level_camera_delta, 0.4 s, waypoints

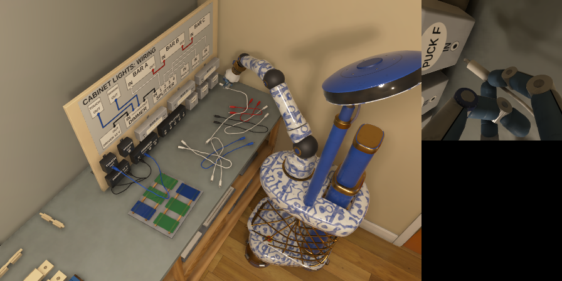R 80 1300 1564, -39 89 24, 74 46 -49, 12, tips 0 28 100, 7 0 142, -7 0 142. Base. Camera 1360, 0 76 65, 100 0 0

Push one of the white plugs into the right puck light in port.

R494506506501500502498t500500501i487498493m512499493 B500500500
